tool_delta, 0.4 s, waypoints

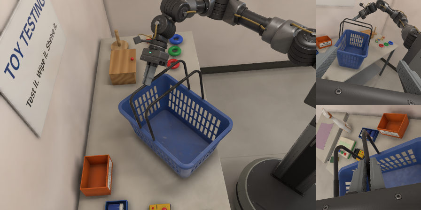R -85 697 648, -34 63 -70, -63 40 67, 8. L 524 499 217, -67 23 70, 72 -1 69, 110. Camera 1982, -5 79 61, 100 6 0

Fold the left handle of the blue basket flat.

R496577504499500501499 L500500501
